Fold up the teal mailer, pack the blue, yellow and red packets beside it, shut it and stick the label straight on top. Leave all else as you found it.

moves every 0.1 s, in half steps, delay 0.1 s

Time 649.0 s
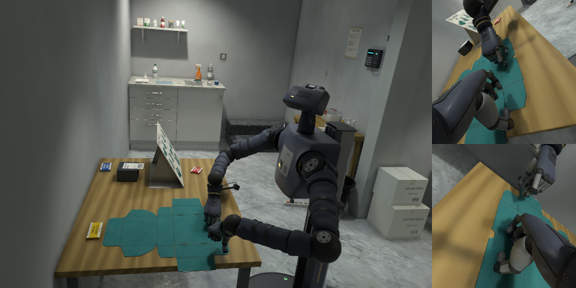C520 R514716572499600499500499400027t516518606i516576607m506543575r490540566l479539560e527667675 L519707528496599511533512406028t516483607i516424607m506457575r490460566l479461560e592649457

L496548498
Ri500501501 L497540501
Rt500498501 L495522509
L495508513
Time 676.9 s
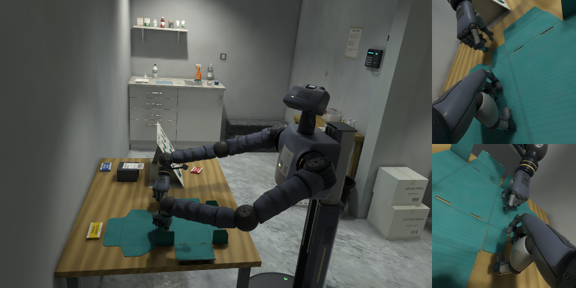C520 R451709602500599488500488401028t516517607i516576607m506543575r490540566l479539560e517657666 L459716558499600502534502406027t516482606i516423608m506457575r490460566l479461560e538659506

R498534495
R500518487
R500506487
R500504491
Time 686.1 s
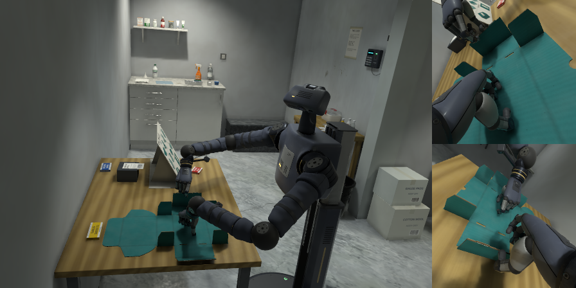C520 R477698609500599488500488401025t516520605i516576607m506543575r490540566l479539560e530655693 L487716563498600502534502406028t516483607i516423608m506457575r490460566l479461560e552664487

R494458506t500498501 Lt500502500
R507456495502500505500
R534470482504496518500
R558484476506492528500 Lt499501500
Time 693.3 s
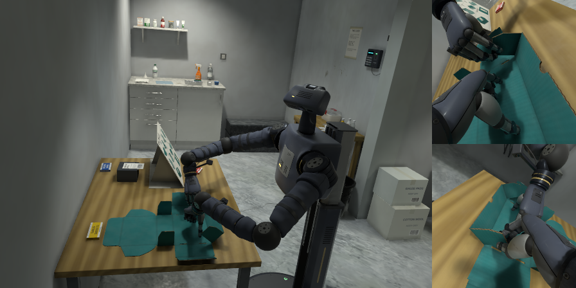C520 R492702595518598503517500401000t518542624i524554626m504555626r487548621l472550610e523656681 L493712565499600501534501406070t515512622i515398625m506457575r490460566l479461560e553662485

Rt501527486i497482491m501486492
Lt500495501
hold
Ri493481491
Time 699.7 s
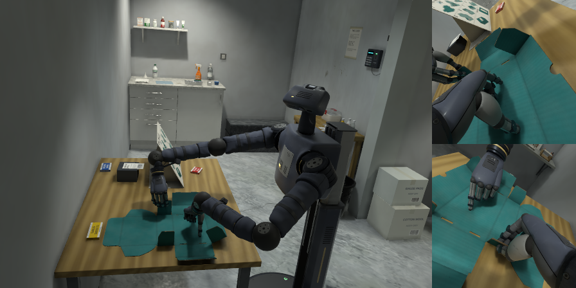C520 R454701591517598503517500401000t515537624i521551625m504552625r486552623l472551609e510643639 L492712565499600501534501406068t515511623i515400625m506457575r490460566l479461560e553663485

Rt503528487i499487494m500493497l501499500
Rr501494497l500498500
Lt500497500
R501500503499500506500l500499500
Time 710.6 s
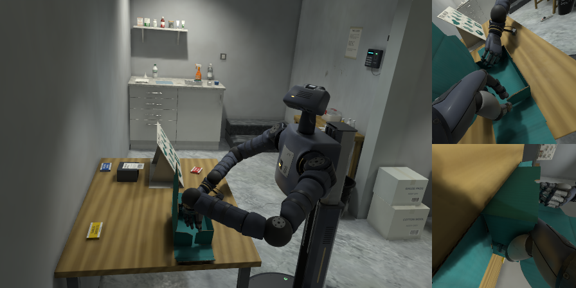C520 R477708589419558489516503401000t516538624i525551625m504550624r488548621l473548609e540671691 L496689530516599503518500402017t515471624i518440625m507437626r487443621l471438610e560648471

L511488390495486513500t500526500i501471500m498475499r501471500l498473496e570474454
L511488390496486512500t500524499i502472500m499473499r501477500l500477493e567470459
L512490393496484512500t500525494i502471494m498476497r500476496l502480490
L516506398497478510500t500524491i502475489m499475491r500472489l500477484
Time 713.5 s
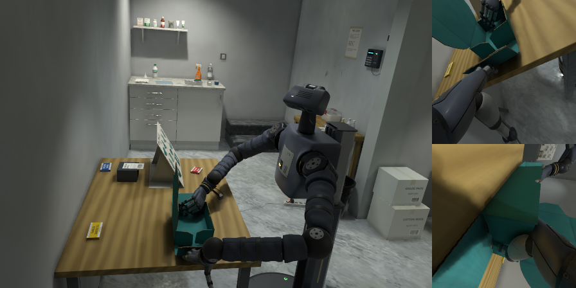C520 R477708589419557488516503401000t516538624i525551625m504550624r488548621l473548609e541671691 L503711490500600500540500408096t515537606i521370607m504370608r488369604l470376585e585647458

L485464519500512500500
L483464523500512500500m501499499
L482464529501514498500
L480464533501516498500m501498498
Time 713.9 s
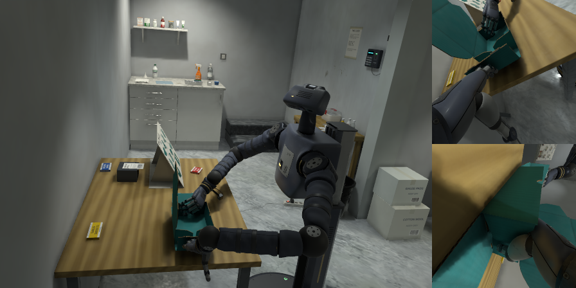C520 R476708589419557488516502401000t515538624i525551625m504549624r488548621l473548609e541671691 L500703494500600500532500405096t515537606i521370607m503371610r488369604l470376585e581646459

L478468533500518500500
L483482523500512500500m501497498
Lm501497498
hold
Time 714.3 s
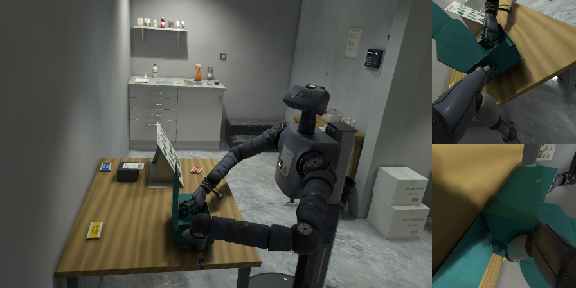C520 R477708589419557488516502401000t516538624i525551625m504549624r488548621l473548609e541671691 L497696500500600500522500402096t515537606i521371607m504370608r488369604l470376584e575646461

L497502501m500498498
hold
hold
L496502503
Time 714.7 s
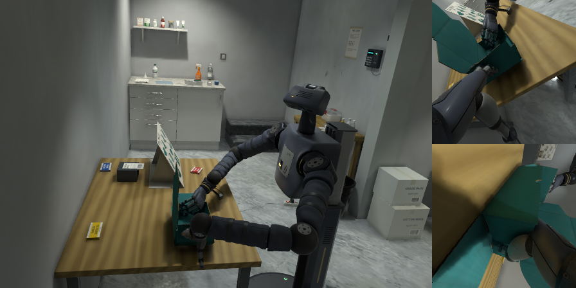C520 R477708589419557488516503401000t516538624i525551625m504549624r488548621l473548609e541671691 L497696500500600500522500402096t515537606i521371607m505369607r488369604l470376584e575646461

L495502504
Lm499498500
hold
Lm499499500
hold
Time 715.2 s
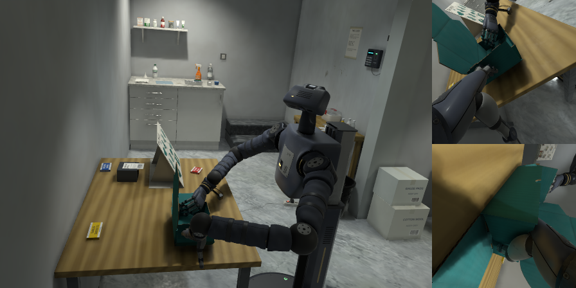C520 R477708589419558488516503401000t516538624i525551625m504550624r488548621l473548609e541671691 L497697500500600500521500402096t515537606i521371607m504369608r488369604l470376584e575646462

L493498512506504501500t500493506i500508507m500508507r500508507l502508509
L486492531517508502500t500487510i500512510m500512510r500512510l502511511
L483490545525508504500i500511509m500512509r500512510l502511511
L485488549529504504500t500491506i500512508m500512508r500512509l501511509
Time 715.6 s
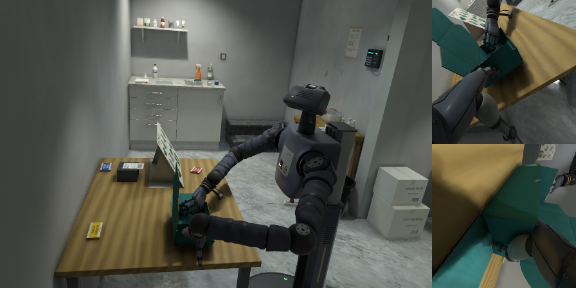C520 R477708589419558488516503401000t516538624i525551625m504550624r488548621l473548609e541671691 L496696503499600506519506402096t515531611i521377613m504377614r488376610l471382592e573648463

L488490548531502505500t500495503i500511507m500511507r500512508l500511508e496516507
L489494546533500506500t500496502i500511506m500511506r500513506l500510507
L491498547534500504500t500496502i500511504m500510503r500514503l500511506
L491502547532500504500t500495503i500511503m500510502r500513501
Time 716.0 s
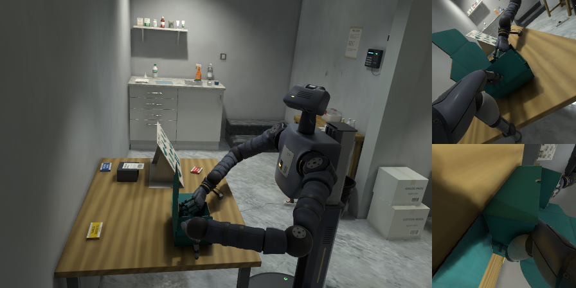C520 R477708589419558488516503401000t516538624i525551625m504550624r488548621l473548609e540671691 L493693514495596528516529406096t515521618i521393623m504393624r488391621l472396602e572651464

L489508546531500505500t500492504i500508501m500512500r500512500l501506503
L488514544531500505500t500492504i500506500m500506500r500505500l500501501
L490516540529500504500t500488504m500505500r500505500l500502501
L492514536523500503500t500489502i500503499l500503501
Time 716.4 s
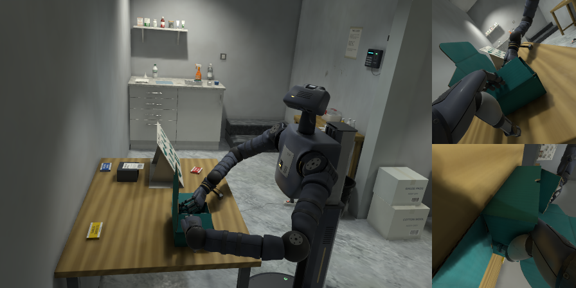C520 R477708589419558489516503401000t516538624i525551625m504550624r488548621l473548609e540671691 L492693524492586550514551415093t515514622i521406626m504406625r488406621l472403606e572659468

L494510528515500501500t500491501i500502500r500502500l500503501
L494506515506500501500t500495500i500502500
Lt500496500
Lt500498500i500502500m500499500
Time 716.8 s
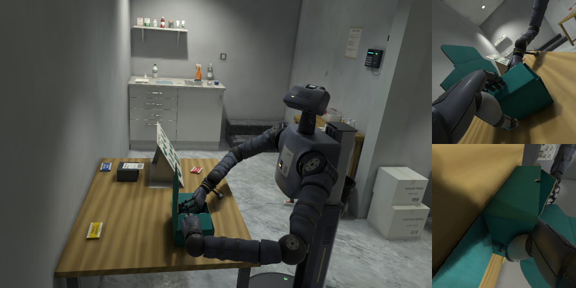C520 R477708589419557489516503401000t516538624i525551625m504550624r488548621l473548609e541672691 L491695530490579561513562422078t515502624i521408625m504409625r488408622l473410609e572664472

Lt500493501i500505501m500501500
L498506508t500482501i500512501m500507500r500508500l500504500
L498508517498498499500t501466497i499519499m500511499l500504500
L498510526495498497500t503457491i499524497m500515498r500508500l499504500e498496499
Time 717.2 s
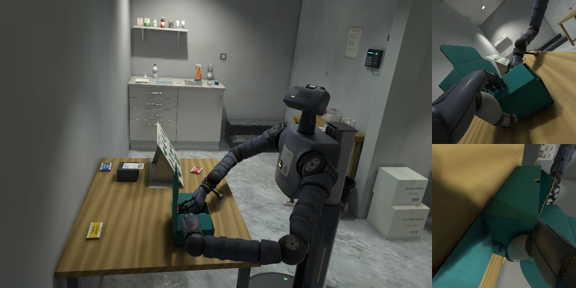C520 R477708589419557489516503401000t516538624i525551625m504550624r488548621l473548609e541672691 L491695531490579561513562422061t515490626i521415626m504413625r488412622l473414610e572664472

L494508528486498497500t503461486i500527494m500518497r500509500l499505499
L492508528475500496500t503471486i500528493m500520497r500512500l499509498
L493510530467500494500t501487494i500519495m500514499r500517500l499514498
L493514535464502492500t501496499i500510498m500505501
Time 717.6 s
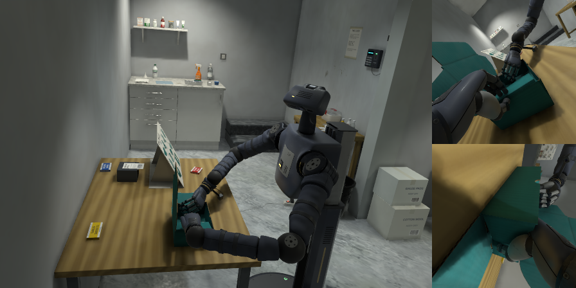C520 R477708588419557489516503401000t516538624i525551625m504549624r488548621l473548609e541672691 L490696535491586551515551416008t516458619i521436623m504434622r488424622l473424610e570662471

L494520528461502493500t500505502i500502500m500499501r500507500l500506500
L495530522462500491500t499511504i500496502m500496502
L497540519462500491500t499513504i500494502m500495502
R496520503499500511500 L496538512464500492500i500495501m500496501e470478509
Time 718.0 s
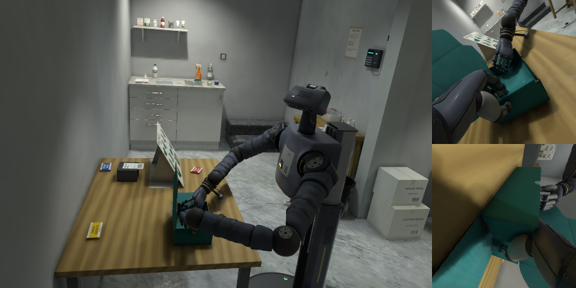C520 R477708589418557488516503401000t516538624i525551625m504549624r488548620l473548609e541672691 L490699538496597526517526405020t515470622i521436624m504434624r488434622l472432609e565656471

R496506500498500512500 L495530504469500495500t501501501i500500501m500500501r500501500l500501500e474476506
R495500497497498514500 L496526498479500498500i500503500m500503500l500505500e483488507
R495500497 L497524496488500498500t500499500m500504500r500501500
L500520496t499501500
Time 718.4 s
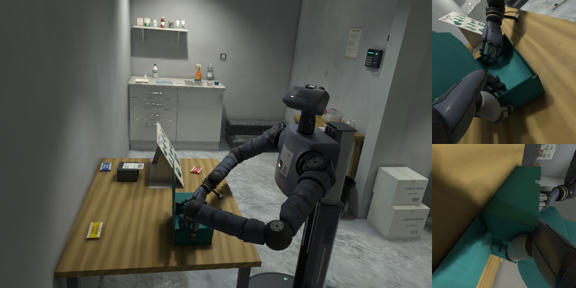C520 R476708589417554489515503401000t516538624i525551625m504550624r488548621l473548609e542673691 L489705539499600507517507402025t516473624i521434625m504433625r488434622l472435609e559653473

Lt499502500
Lt499504500i500494500m500495500r500493500l500489500
R499506497 Li500493501m500493501r500492500l500490500
Li500493501l500491500
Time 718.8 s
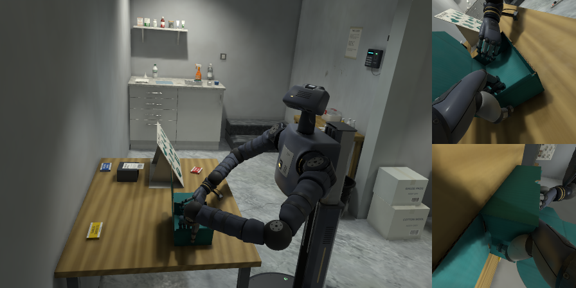C520 R476707589416553488516502401000t517538624i525551625m504550624r488549621l473548609e542673691 L490706538499600505517505402030t515476624i521431625m504431625r488431622l472432610e559653473

R498506499 L498502499m500496500r500498500
Lr500501500
Lm500500499
Li501501499m500501500
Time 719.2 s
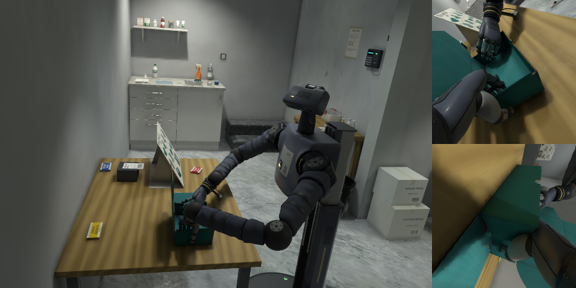C520 R476707589416553488516502401000t517538624i525551625m504550624r488549621l473548609e542673691 L490706538499600505518505402037t515478624i521426626m504425625r488427622l472427610e559653473

L500504500t500496500i500502499m500504500r500505500l500505500
Rt501529486l501499499 L500506500
L500508500i499500500m500499500r500500499l500505500
L500510496t500497500i500499500r500498500l500506500
L500512491r500498500l500506500
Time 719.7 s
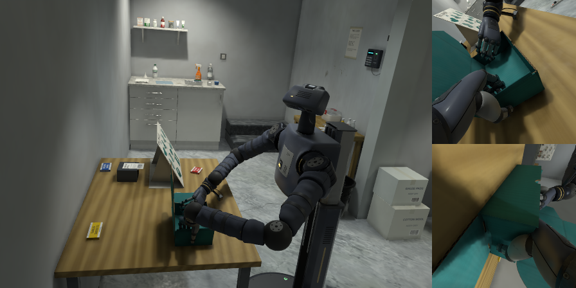C520 R476707589416553488516502401000t516538624i525551625m504550624r488549621l473548609e542673691 L490707538499600505517506402032t515474624i521427625m504428625r488430622l472431610e559653473

L501512489t500497500l501506500
L500512491l501501499
L499510493t500497500
L498510495i500499500
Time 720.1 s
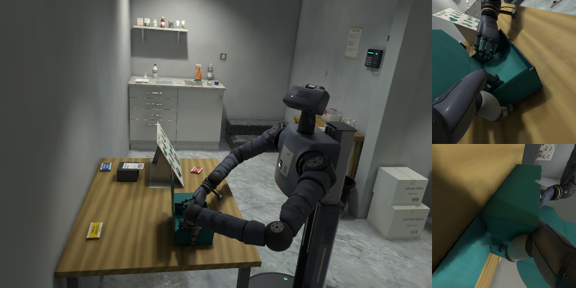C520 R476707589416553488516502401000t516538624i525551625m504550624r488549621l473548609e542673691 L490708537499600506517506402031t515471624i521426625m504425625r488428622l472434610e560654473

Lt500498500l500501500
Rm501494496r500497498l502500500 Lt500498500l499500500
hold
Lt500498500l500501500
Ll500501500
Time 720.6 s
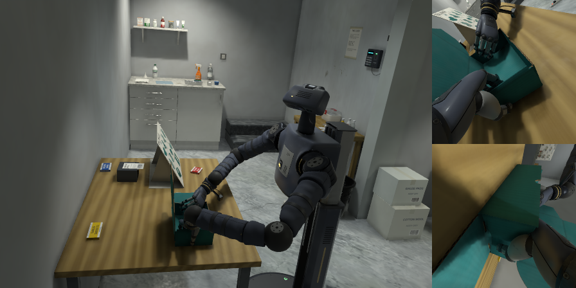C520 R476707589416553488516502401000t516538624i525551625m505550624r487549621l474549609e542673691 L490709537499600506517506402028t515468624i521425625m504425625r488427622l473432609e560654473

hold
L500504500493500496500t500497499i500502500m500502500l500496500
L499502506480500494500t502481493i500511498m500506498r500503499
Rl499500500 L499500511472500494500t504467484i499520495m500511497r500505499
L498498512471500496500t505463480i499522494m500512497r500506499
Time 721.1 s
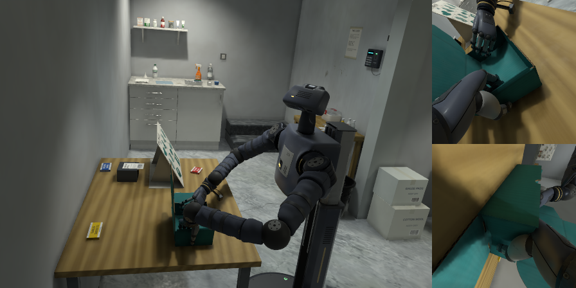C520 R476707588416553488516503401000t516538624i525551625m505550624r487549621l474549609e542673691 L490709537501600497517496402023t515466623i521428625m504427624r488428621l473429609e558653474

R499506502 L495496513472500497500t505464480r500505499l500502500
L496492512475500496500t505469483i500518495m501509498r500506499
L498490508481500497500i500518494m501509497r500506499
L500490504489500499500t505473485i500518494l500502500
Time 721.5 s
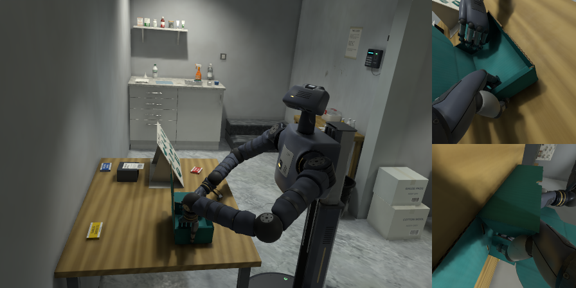C520 R476707589416553488516502401000t516538624i525552625m505550623r488548620l473549609e543673691 L490709537505597477517477404007t515456620i521434624m504433624r488434621l473430609e552649478

L499492502497500501500t505472484i499518494m500509497r501505499l500502500
L500494500504500502500r501505499l500502500
L498494499508500502500t504472484m500509497l500502500
L498496499512500502500i499519493r500506499l500502500
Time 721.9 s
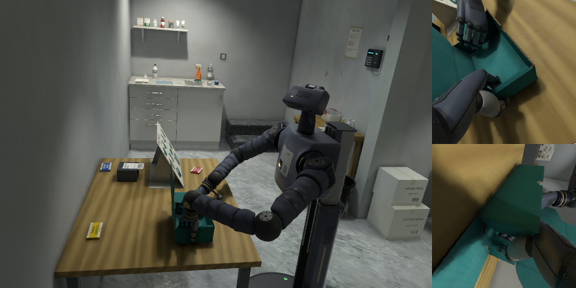C520 R476707589416552488516502401000t516538624i525552625m505550623r488548620l473549609e543673691 L490708537505597476517475405005t516455620i521435624m504434624r488435621l473432609e551648478

L498496499517500502500m500510497r500506498l500502500
L497496501520500504500i499520493l500502500
L497496501520500504500
L498496499520500504500
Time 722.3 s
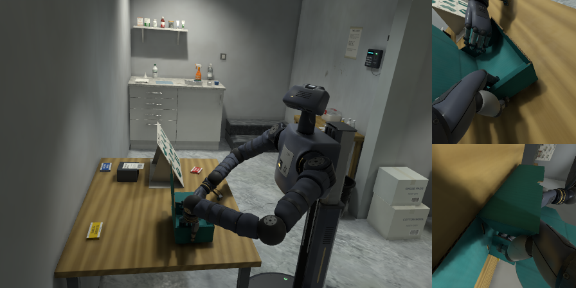C520 R476707589416552488516502401000t516538624i525552625m505549623r488547620l473549609e543673691 L490708536503599488517487402004t515454620i520435624m504435625r488435621l473434609e555650476

L498496499520498504500t504473485m501510495r500507498l500502500
L497496501519498503500
L497498501519500503500e514504491
L496496500518500505500
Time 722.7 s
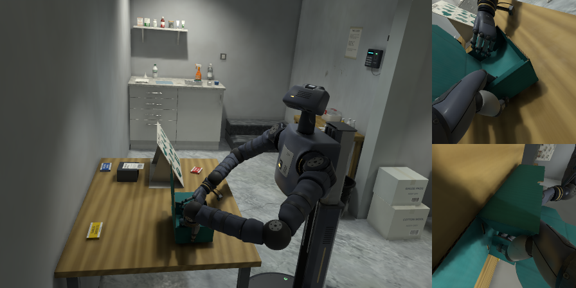C520 R476707589416552487516502401000t516538624i525552625m505549623r488547620l473549609e543673691 L490708536501600501517501401003t515454620i520436625m505435624r487436621l473435609e559653474

L497498501507498504500
L497500505487498500500
L495502509472500497500t504474486r501508497
L494500508471498496500
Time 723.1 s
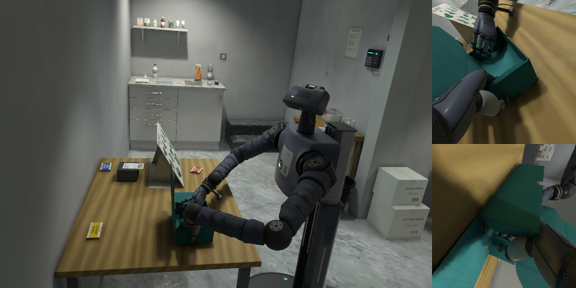C520 R476707589416552488516502401000t516538624i525552625m505550623r488547620l473549609e543673691 L490709536501600499517498401003t515454621i520436625m505435624r487436621l473435609e559653473

L496500507475498496500
L497500505477498497500
L497502505480500499500
Lt504471483i500520492m500510496r501506498l500502500
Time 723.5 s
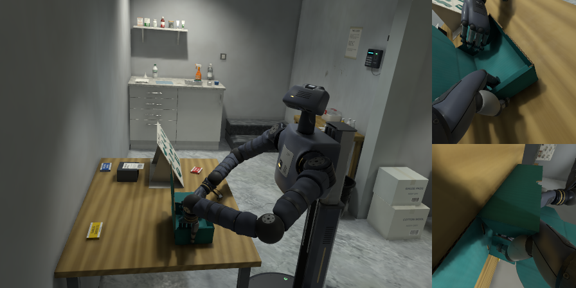C520 R476707589416553488516502401000t516538624i525552625m505550623r488548620l473549609e543673691 L490709536504598480517480403004t515455622i520436624m505436624r487437621l473436609e553649477

hold
hold
L502498508506500514500
L504498514510502528500t504470483m500509497l499499500
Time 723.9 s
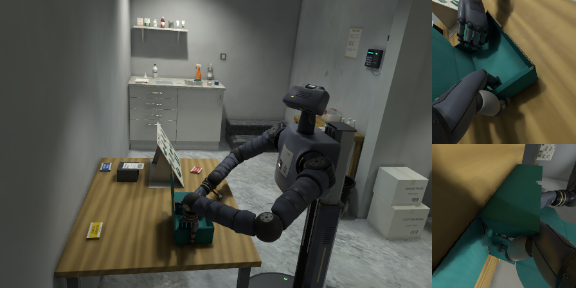C520 R476707589416553488516502401000t516538624i525552625m505550623r488548620l473549609e543673691 L490709537503598478517478404004t515456622i521437624m505436624r488437621l473438609e552649478

L509498514514504533500
L506496510515504535500
L505496507515502535500t505468482i499518493
L504498505515502535500t505468481i499517493
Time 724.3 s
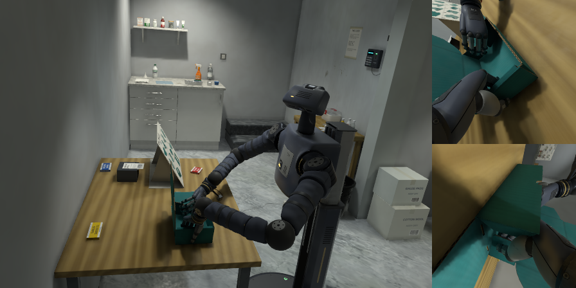C520 R476707589416552488516502401000t516538624i525552625m505550623r488548620l473549609e543673691 L490709538479597487519491402004t515457622i521438624m505438624r488438621l472437609e561651471

L504500505517502536500
L503500506516500538500
L503500506514498537500
L503498506514498537500
